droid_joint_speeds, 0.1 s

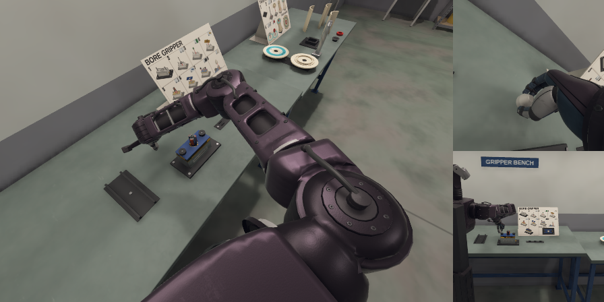R joints 82 20 -113 79 44 -56 91, 601 -53 64, 1 0 -100, 99 -12 1, 22, tips 13 21 104, 20 56 105, 5 55 105, -8 34 48, -18 34 44. Torso joints 754. Base. Camera 109 -44 613, 45 -33 -83, -60 -80 0

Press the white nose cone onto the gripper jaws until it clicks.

[0.36, 0.64, -0.01, 0.89, 0.08, -0.14, -0.15, 0.92, 0.005, 0.016, -0.005, 0.000, 0.000, 0.000, 0.005, -0.013, -0.003, 0.000, 0.000, 0.000, 0.000, 0.000, 0.000, 0.006, 0.000, 0.000, 0.00]
